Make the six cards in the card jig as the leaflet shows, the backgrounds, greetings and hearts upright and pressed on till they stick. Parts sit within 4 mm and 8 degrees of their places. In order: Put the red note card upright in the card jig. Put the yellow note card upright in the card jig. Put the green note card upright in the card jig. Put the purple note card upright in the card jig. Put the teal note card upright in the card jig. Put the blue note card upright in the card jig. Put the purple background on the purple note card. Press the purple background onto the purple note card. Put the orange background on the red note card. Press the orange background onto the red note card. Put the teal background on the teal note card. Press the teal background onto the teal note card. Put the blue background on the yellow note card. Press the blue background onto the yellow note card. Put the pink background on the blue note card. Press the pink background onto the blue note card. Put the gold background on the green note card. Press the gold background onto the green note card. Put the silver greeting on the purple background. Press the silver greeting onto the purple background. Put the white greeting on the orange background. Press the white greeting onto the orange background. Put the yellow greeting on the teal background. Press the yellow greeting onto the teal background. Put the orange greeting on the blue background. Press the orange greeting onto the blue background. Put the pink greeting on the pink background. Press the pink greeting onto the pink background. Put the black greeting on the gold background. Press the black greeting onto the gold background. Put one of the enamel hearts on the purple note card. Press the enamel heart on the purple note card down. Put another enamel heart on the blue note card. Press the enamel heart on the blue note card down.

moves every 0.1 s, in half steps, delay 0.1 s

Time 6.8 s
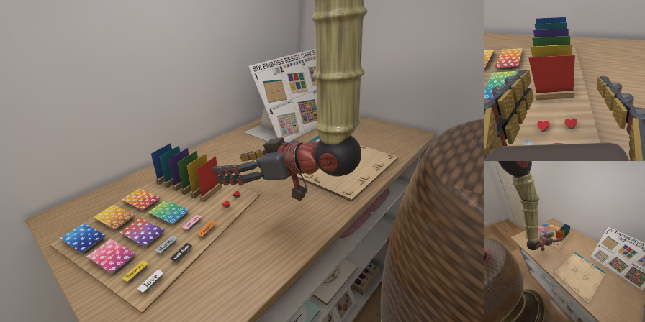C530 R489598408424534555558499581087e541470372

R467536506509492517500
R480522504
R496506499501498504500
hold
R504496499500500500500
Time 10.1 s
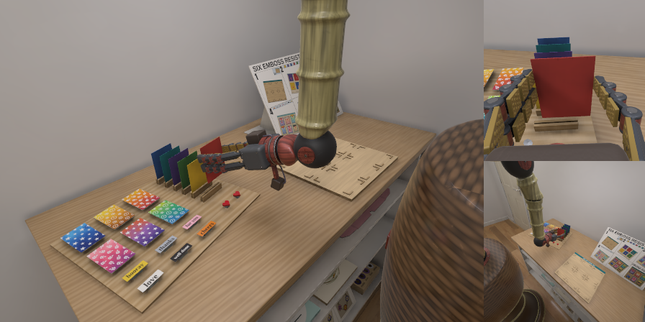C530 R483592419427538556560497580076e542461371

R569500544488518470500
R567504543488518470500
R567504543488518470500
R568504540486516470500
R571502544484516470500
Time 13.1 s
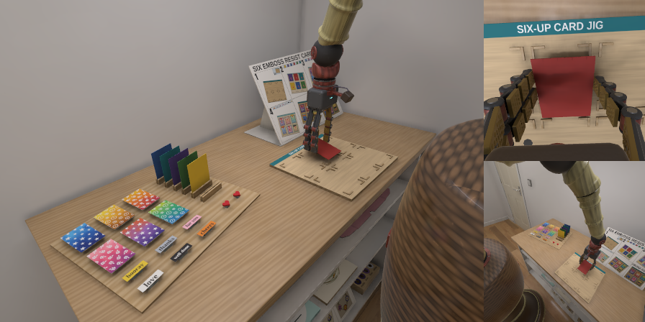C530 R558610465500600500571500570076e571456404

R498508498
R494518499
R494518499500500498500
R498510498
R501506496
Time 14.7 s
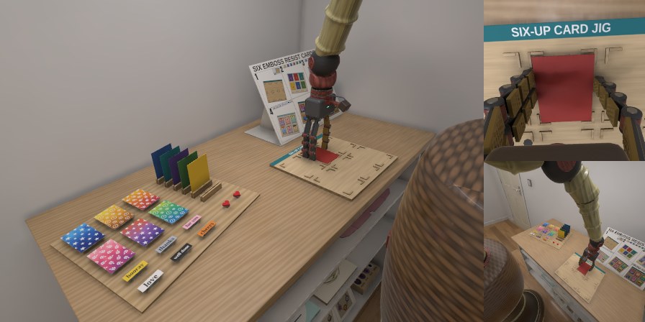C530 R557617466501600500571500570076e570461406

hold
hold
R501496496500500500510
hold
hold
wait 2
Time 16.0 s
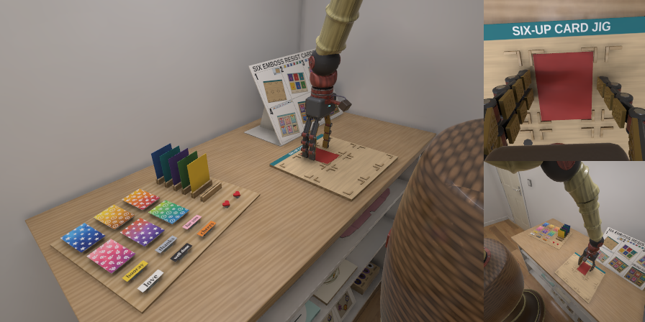C530 R556612465500600503571498570086e570454402

R454436462528498509500
R436460453533498512500
R428480448533498514500
R425494447533496514500
R425494447531496517500
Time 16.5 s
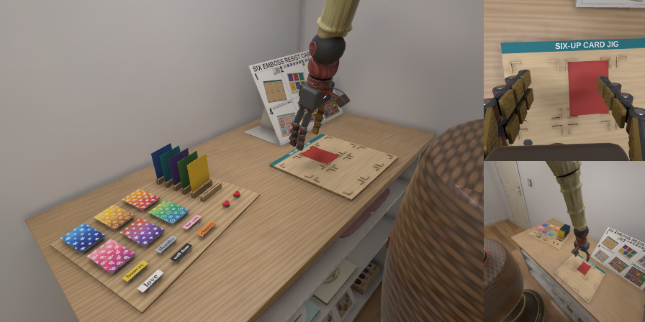C530 R542601455490595530571486569086e564441387

R424494443530496521500
R422492441529496523500
R424494443527494526500
R425494447527494526500
R427494446525492528500
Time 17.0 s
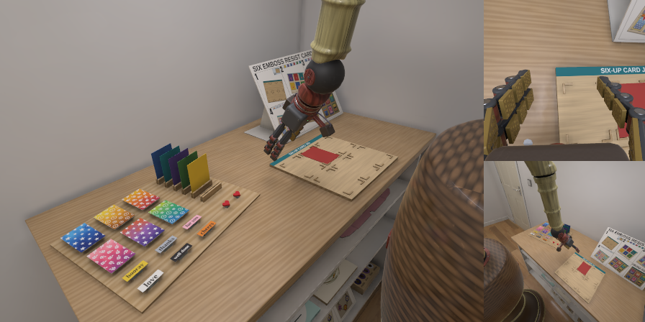C530 R522600440471579554572481567086e555445377

R429496448521490529500
R432496449518488531500
R434494451516484532500
R438494452514482532500
R441494454514482532500
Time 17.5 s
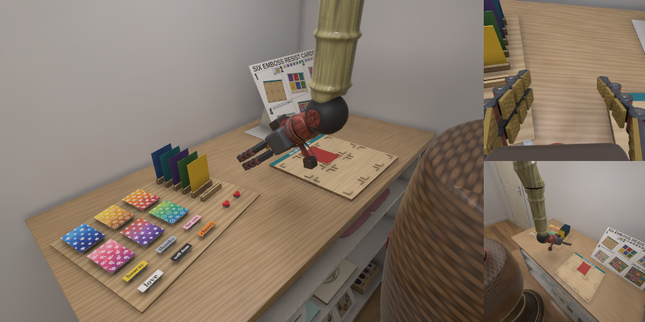C530 R503598427447558562570488571086e547456373

R441496454512482530500
R437496455512480530500
R433502457512480532500
R432510464512484530500
R438524483508488521500
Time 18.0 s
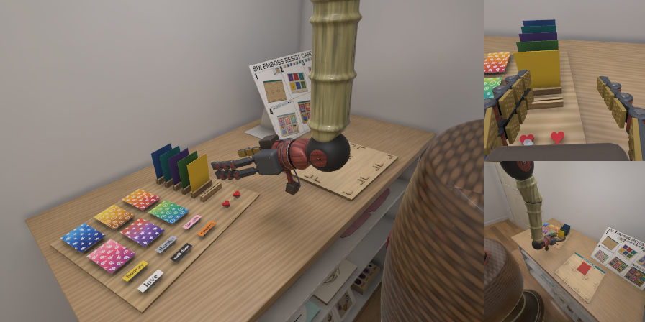C530 R486598415425533557560498580086e540473372

R447532499504492509500
R468522504501494504500
hold
hold
hold
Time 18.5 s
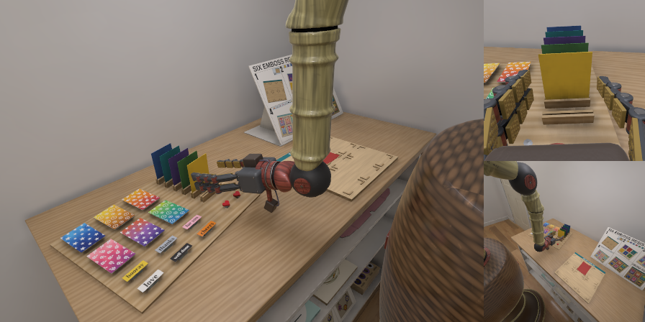C530 R476603414420526554556500583086e537481372

R502498502
hold
R501500504
R503500506
hold
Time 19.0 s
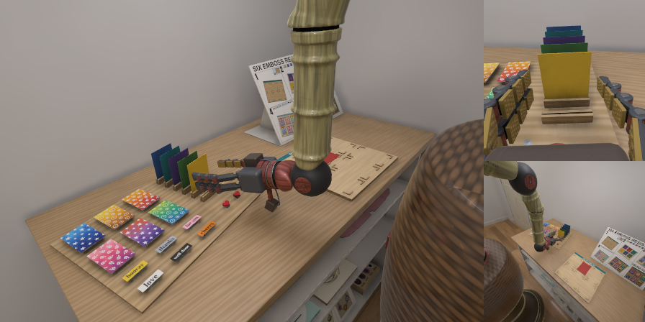C530 R476604415420526554556500583086e537481372

hold
hold
R486502511
R469508520
R467508522
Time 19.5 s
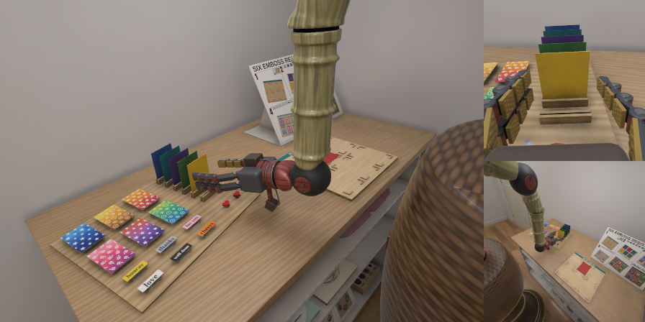C530 R474604416420526554556500583086e536483373

R475506517
R489502508
R498496502
hold
hold
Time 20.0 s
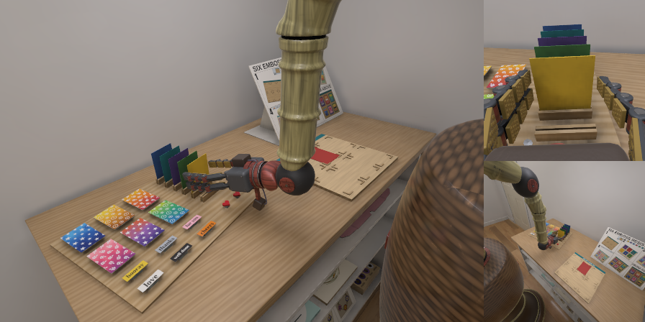C530 R469606420420526554556500583086e534484373

hold
hold
hold
R504496497
hold
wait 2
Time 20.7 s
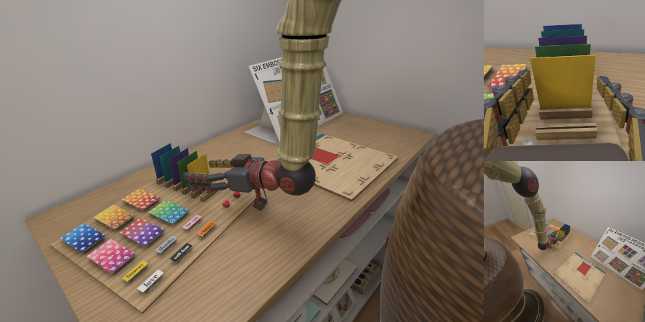C530 R470606419420526554556500583086e534484373

R502496500500500502489
hold
R502496500500500500500
hold
hold
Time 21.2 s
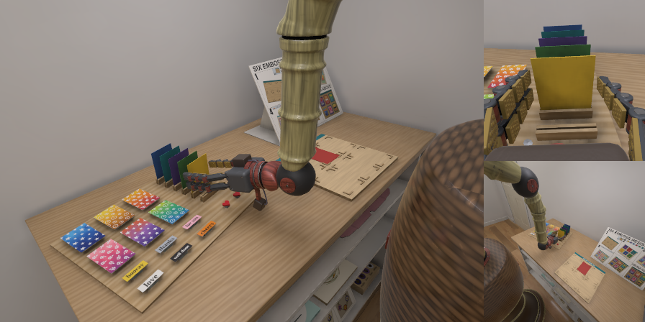C530 R469606419420526554556500583081e534484373

hold
R502494500
R502476500500500500497
R504454501
R517434503497502492500
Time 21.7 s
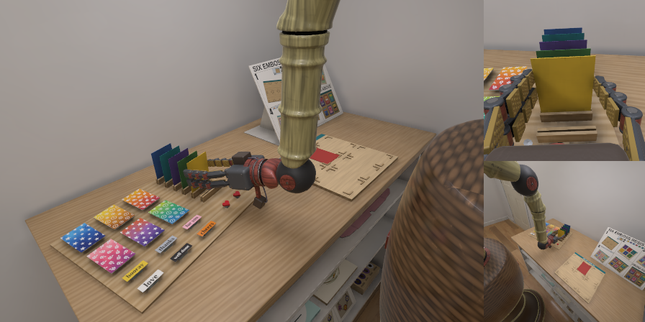C530 R470602419420526554556500583076e535480372

R535430504493504483500
R558448506489510475500
R579480508488514470500
R587500509488516468500
R587506509486518468500
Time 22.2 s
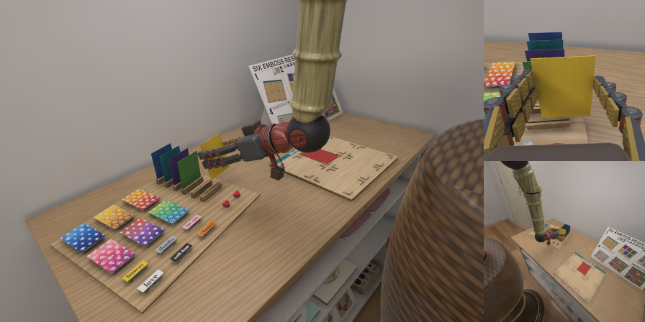C530 R485592421433548557562494578076e543456369

R587508509486518466500
R587508509484516466500
R591506508482514467500
R595506507478512469500
R597508507476512470500
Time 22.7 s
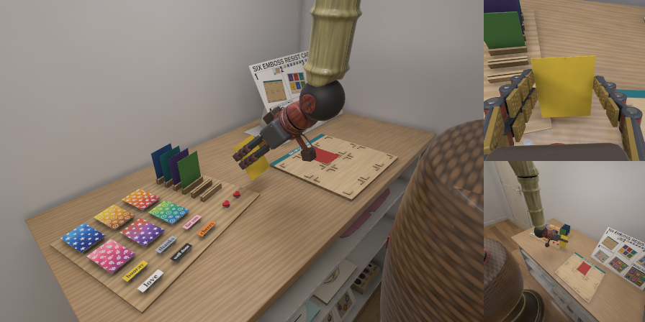C530 R508594423458573554568486572076e551442368

R599508508474510470500
R597508509471508473500
R599506506469508473500
R601506506469508473500
R601506506469506475500
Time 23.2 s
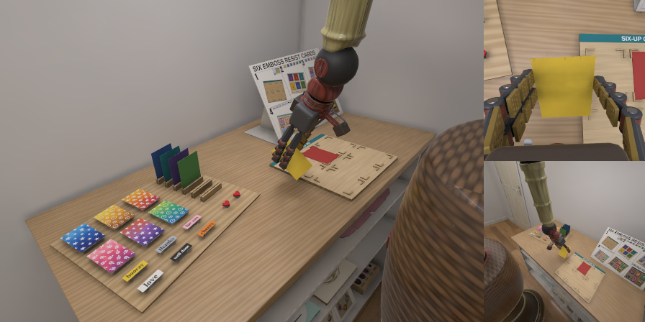C530 R534597424482592535570487571076e561433372

R601508506467506477500
R599510506466506480500
R597524507463506484500
R589540506465504486500
R558558504476502490500
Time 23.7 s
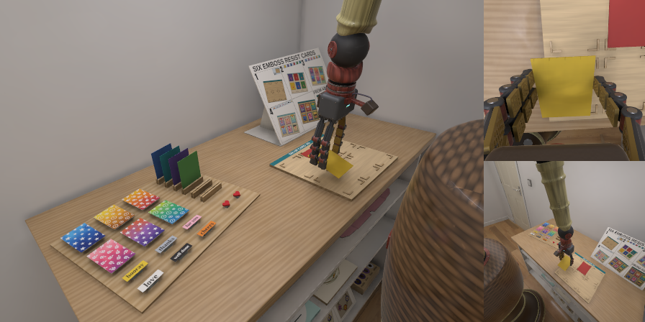C530 R558602426498600504571498570076e571436385

R529564501
R509544496
hold
hold
R501496496500500500500
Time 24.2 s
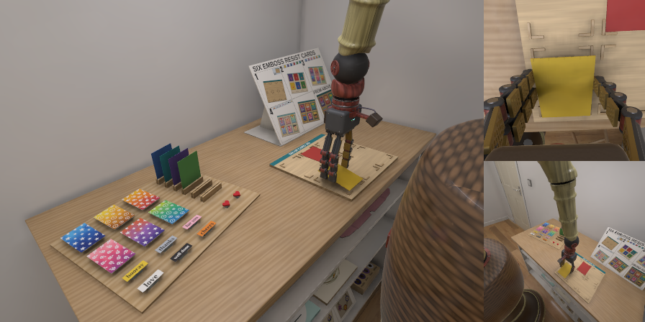C530 R562612426500600500571500570076e571444391

hold
hold
hold
hold
R499496496
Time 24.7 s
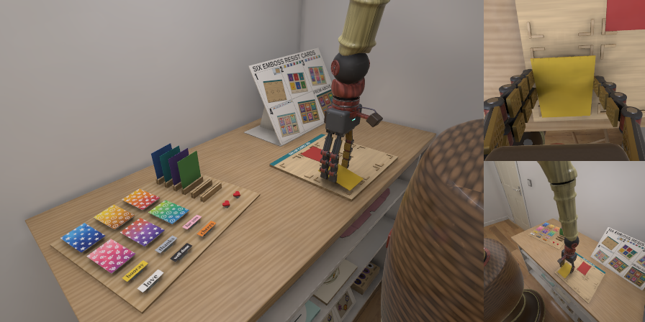C530 R562612426500600500571500570076e571444391

R499496494
hold
hold
hold
R498506500
R498514500
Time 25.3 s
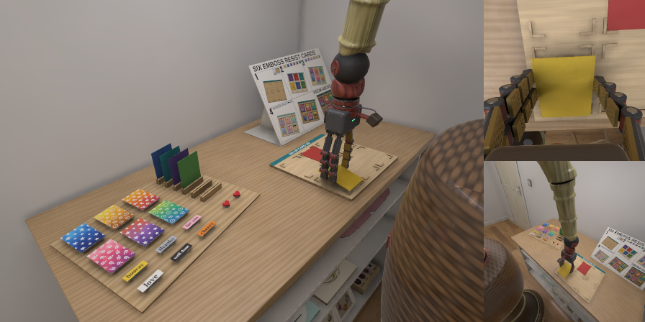C530 R562612426500600500571500570076e571445391

R500514498
R502510498
R502510498500500500500
R500510498
R500506498
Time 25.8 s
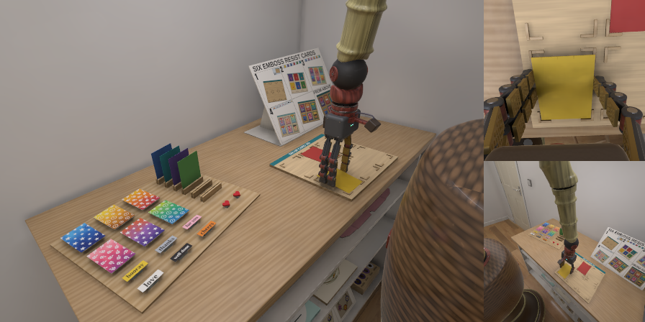C530 R562616426500600499571500570076e570448393

hold
hold
hold
R500496498500500500510
hold
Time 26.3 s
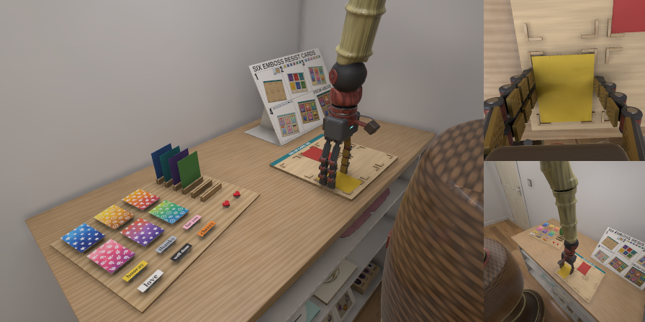C530 R561617426501600499571500570076e570449394

hold
hold
hold
hold
hold
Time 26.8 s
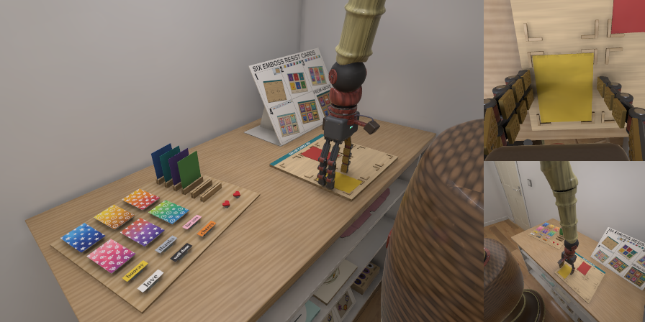C530 R561617427501600499571500570086e570449394

hold
R495462497507500503500
R487428496515500503500
R464420492526498507500
R441438486533496512500
R421462488533496516500e465476454
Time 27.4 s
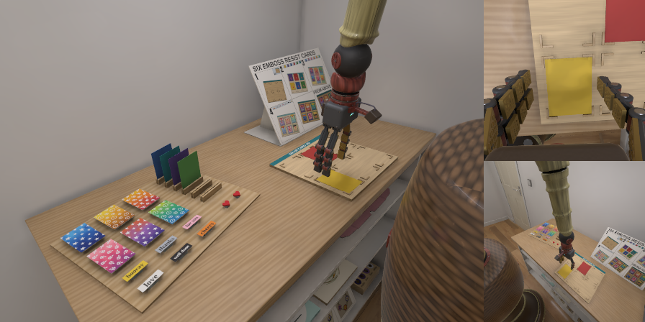C530 R554603426495598517571492570086e568436382

R409482490534496518500e455498467
R401494490532496521500
R402496485531494523500
R406492485531494527500
R408490484530492529500
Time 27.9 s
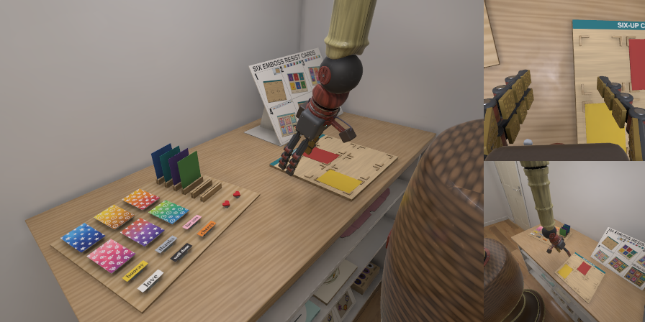C530 R529601423476587544570484569086e556438374

R408492484528492530500
R408494486526490530500
R410494488524488530500
R415494489520488533500
R416494487519486535500
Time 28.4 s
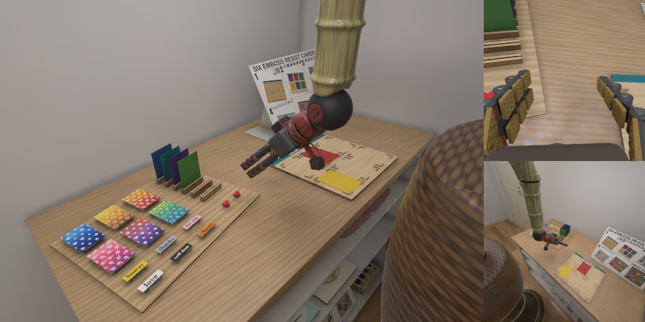C530 R505599420452565559569487571086e546450370

R418494486517482536500
R421492488514482534500
R421494488514482534500
R419500490514482534500
R420508496512484534500
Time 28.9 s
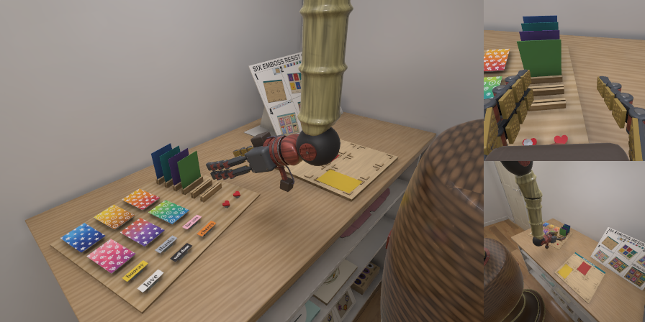C530 R482598417427538557560496580086e539468372

R428522505509488525500
R441532513506494513500
R468522512503498506500
hold
hold
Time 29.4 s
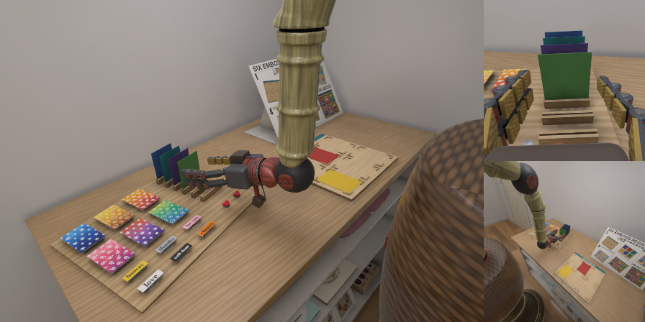C530 R469604419420526554556500583086e533482373

hold
hold
hold
hold
R503498504
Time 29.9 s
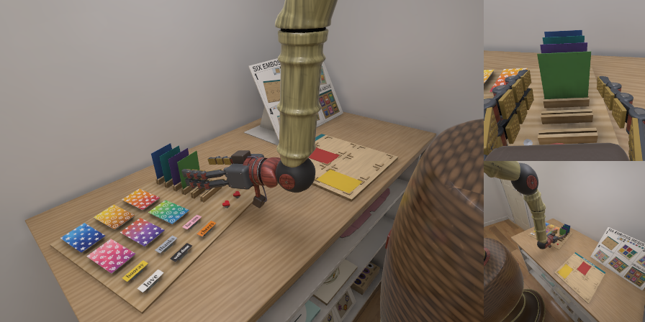C530 R469604419420526554556500583086e533482373

hold
hold
hold
R486502513
R469508522
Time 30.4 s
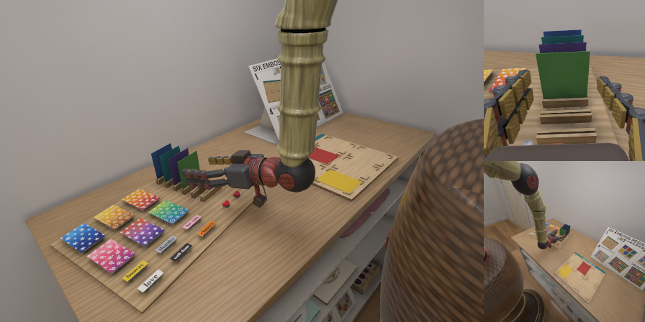C530 R468604420420526554556500583086e533482373

R468510524
R477508516498500500500
R489500508
R498496502
hold
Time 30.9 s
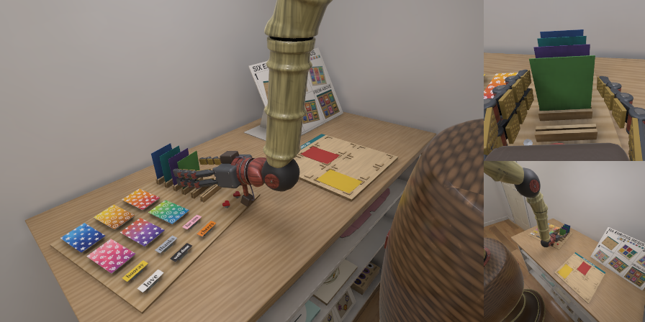C530 R462606424420526554556500583086e531485374

hold
hold
hold
R504496497
hold
hold
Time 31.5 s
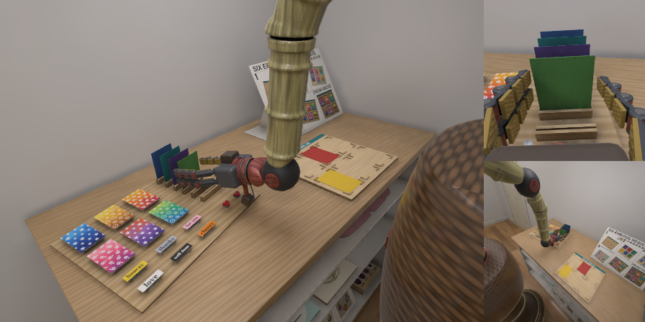C530 R463606424420526554556501583086e531485374

hold
R502496500500498500488
hold
hold
hold
hold
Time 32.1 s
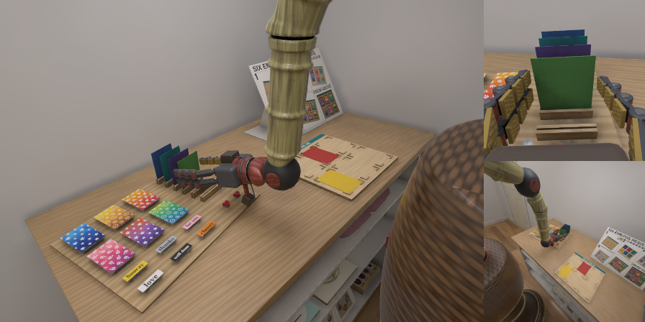C530 R462606424420526553555500583085e531485374

hold
hold
hold
R502492500
R502474500
R504454501500502500500
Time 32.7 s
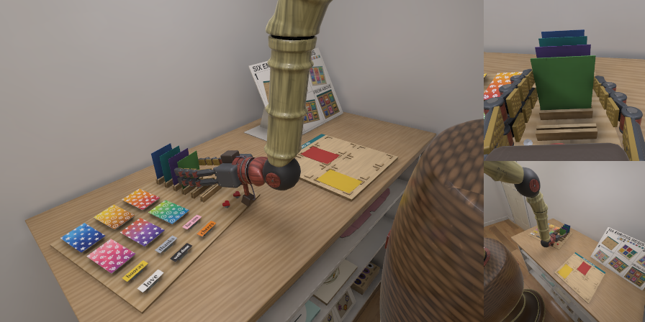C530 R462605424420526553555500583076e531483374

R521434506499504496500
R543426512498504488500
R573448521496508478500
R599480529495514470500
R609500531492518467500
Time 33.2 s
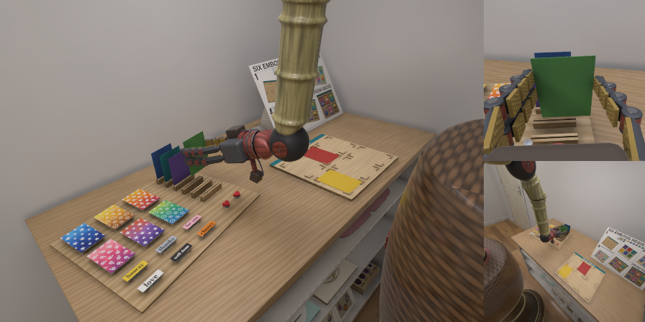C530 R474592427426536557559495580076e540462373

R608504533490520467500
R607508531490520465500
R607508529490518465500
R609504529486518466500
R613504528484516466500
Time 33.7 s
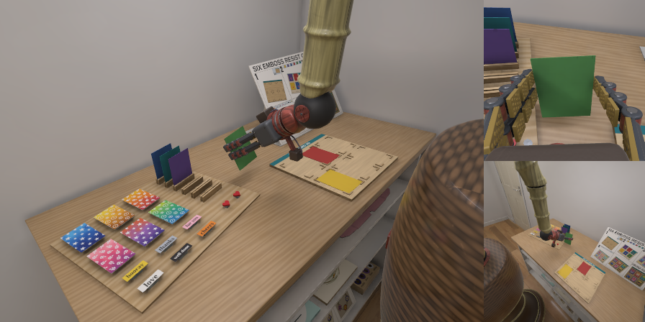C530 R502594435451561562568482571076e551448374

R613504530482514469500
R613506530479512471500
R614506532477510474500
R613506530477510476500
R613506528475508476500
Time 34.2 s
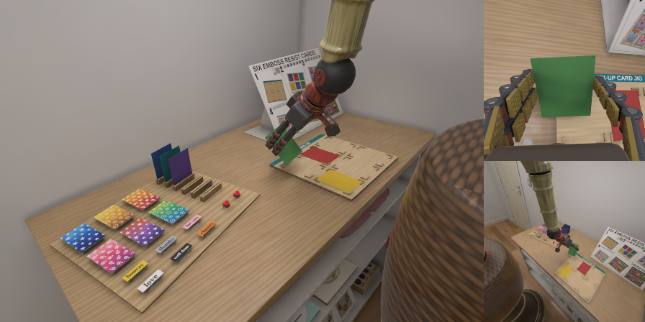C530 R532596443475581553570477568076e564439378

R613504528474508478500
R613504530472508481500
R613504528470506483500
R615504528471504485500
R619504529469504487500
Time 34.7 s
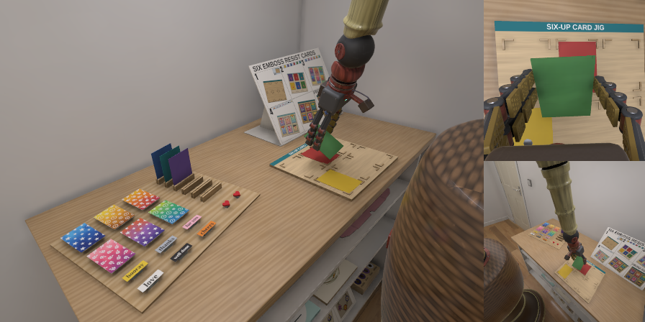C530 R561597451493595531570482569076e576437387

R621504529468504492500
R617506527470504491500
R606520525472504493500
R593536522475502496500
R561556513485502497500
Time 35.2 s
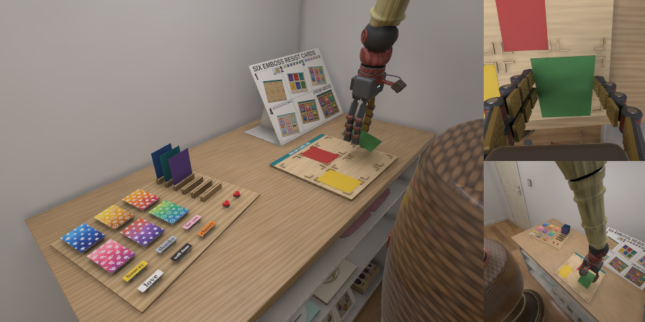C530 R590601458499600504571498570076e592446399

R527564505
R506542497
R500512498502500500500
hold
hold
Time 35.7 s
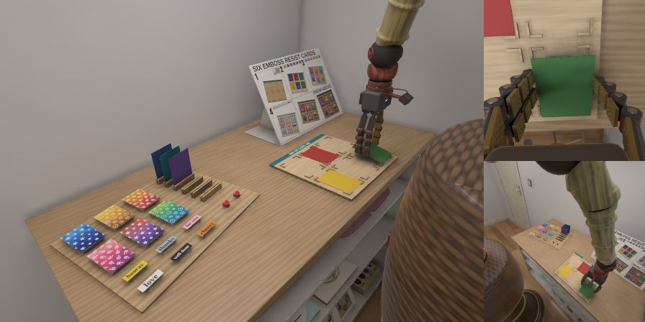C530 R596612460500600499572500570076e594454404

hold
hold
hold
R497496496
hold
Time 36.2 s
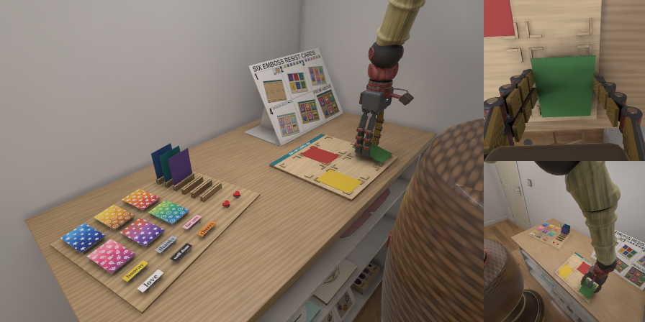C530 R596612460500600499572500570076e594454404

hold
hold
R498506498
R495514497
R497514496
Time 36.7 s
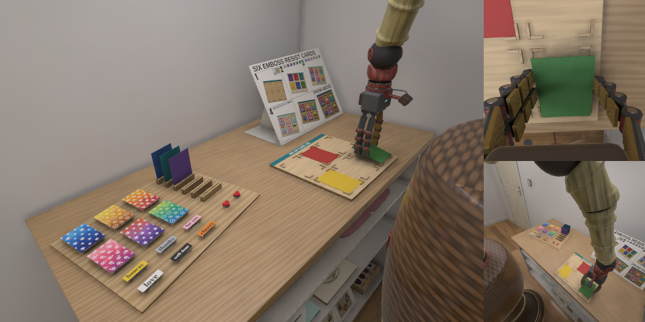C530 R595614460500600499572500570076e594456404

R501508496
R501508496
R499510496
R500506498
hold
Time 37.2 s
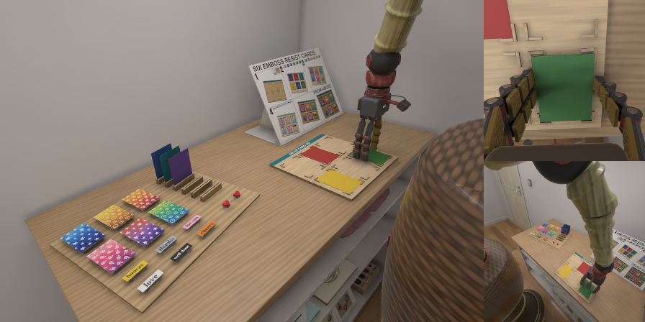C530 R595617460500600499572500570076e594458405

hold
hold
hold
R499496496
hold
hold
hold
R501496496500500500510
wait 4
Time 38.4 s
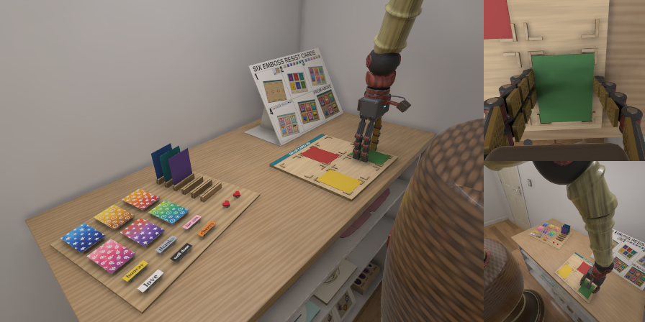C530 R595617460500600499572500570080e594458405

R500496498
hold
hold
hold
R495458497502498500500
R486422492506498501500
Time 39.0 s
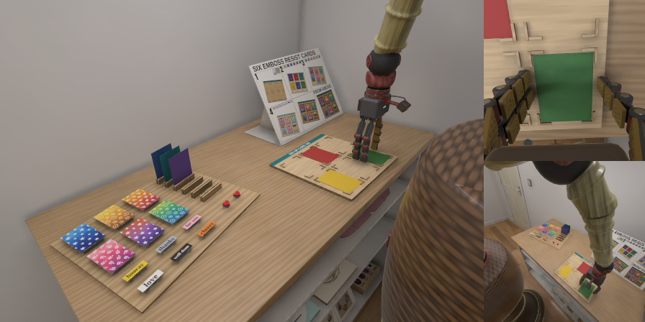C530 R595615460500600499571500570086e594456404

R457416486518498501500
R424440471527498501500
R403464469531498504500
R397484470530498507500
R410496474524498508500
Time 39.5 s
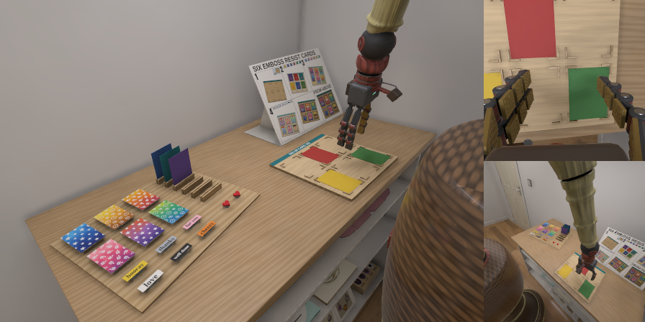C530 R575601454498597523570485570086e582440391

R427496479520496509500
R438494481520496509500
R448492483516498507500
R463492484509498506500
R474494491505498505500
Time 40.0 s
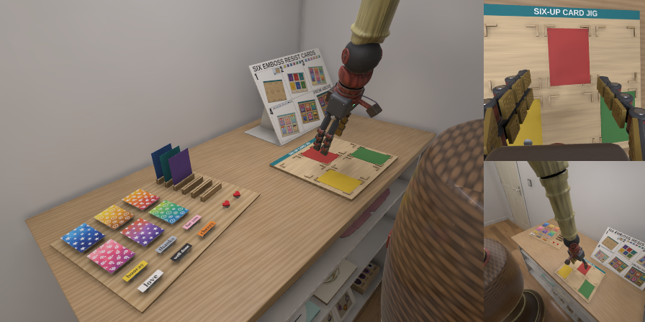C530 R560601449492593537570479568086e576442380

R479498494505498505500
R479498494505498505500
R480498491505500503500
R482496489505500503500
R480494489507498503500
